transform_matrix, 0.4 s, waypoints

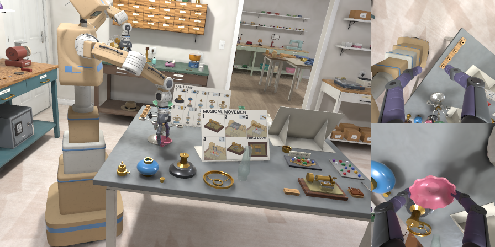R 397 -485 117, 4 -15 -99, 66 75 -9, 77, tips 0 -50 146, 0 44 147. L 303 284 392, 0 1 -100, 98 22 0, 45, tips 0 31 146, 0 -30 147. Base. Camera -29 -1824 766, 35 86 -36, 94 -34 10
right matrix: -0.752 0.658 0.037 0.397 0.647 0.748 -0.148 -0.485 -0.125 -0.087 -0.988 0.117; gripper: 0.077; thumb: 0.000 -0.050 0.146; index: 0.000 0.044 0.147
left matrix: -0.220 0.976 -0.003 0.303 0.976 0.220 0.009 0.284 0.009 -0.001 -1.000 0.392; gripper: 0.045; thumb: 0.000 0.031 0.146; index: 0.000 -0.030 0.147
base: 0.000 0.000 0.000

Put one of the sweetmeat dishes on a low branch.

right matrix: -0.985 0.169 0.018 0.411 0.168 0.984 -0.058 -0.465 -0.028 -0.054 -0.998 0.154; gripper: 0.063; thumb: 0.000 -0.042 0.146; index: 0.000 0.032 0.146
left matrix: -0.220 0.976 -0.002 0.303 0.976 0.220 0.008 0.284 0.008 0.000 -1.000 0.392; gripper: 0.046; thumb: 0.000 0.032 0.146; index: 0.000 -0.031 0.147
